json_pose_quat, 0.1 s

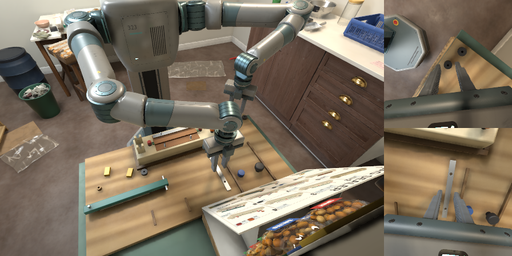R 654 108 52, 0 0 -100, -1 100 0, 32. L 430 305 59, 0 0 -100, 73 68 0, 40. Base. Camera 982 -131 688, -63 25 -73, 36 93 0
{"right": {"position": [0.654, 0.108, 0.052], "rotation": [0.001, -0.003, 1.000, 0.001], "gripper": 0.032}, "left": {"position": [0.430, 0.305, 0.059], "rotation": [0.001, -0.397, -0.918, 0.000], "gripper": 0.040}, "base": [0.000, 0.000, 0.000]}

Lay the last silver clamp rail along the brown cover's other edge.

{"right": {"position": [0.654, 0.109, 0.046]}}
